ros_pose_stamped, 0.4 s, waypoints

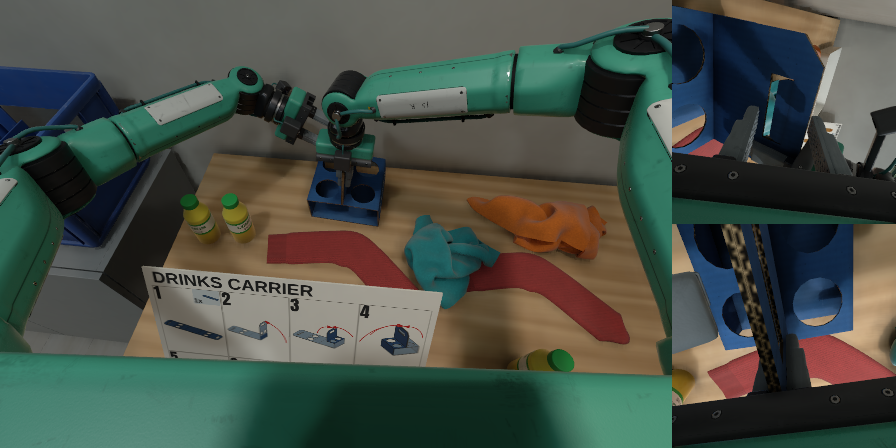R 615 0 130, 1 0 -100, -15 -99 0, 6. L 687 25 189, -14 -89 -43, -6 -43 90, 50. Base. Camera 128 3 683, 55 2 -83, 3 -100 0
right_pose: {position: {x: 0.6147, y: 0.0002, z: 0.1300}, orientation: {x: -0.997, y: 0.075, z: -0.005, w: 0.001}}
right_gripper: {position: 0.0055}
left_pose: {position: {x: 0.6871, y: 0.0248, z: 0.1887}, orientation: {x: 0.844, y: -0.062, z: -0.042, w: 0.532}}
left_gripper: {position: 0.0496}
base: {forward: 0.0000, left: 0.0000, turn_left: 0.000}

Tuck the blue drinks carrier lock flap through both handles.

right_pose: {position: {x: 0.6134, y: -0.0043, z: 0.1281}, orientation: {x: -0.997, y: 0.074, z: -0.004, w: -0.002}}
right_gripper: {position: 0.0000}
left_pose: {position: {x: 0.6867, y: 0.0210, z: 0.1886}, orientation: {x: 0.844, y: -0.062, z: -0.042, w: 0.532}}
base: {forward: 0.0000, left: -0.0001, turn_left: 0.000}
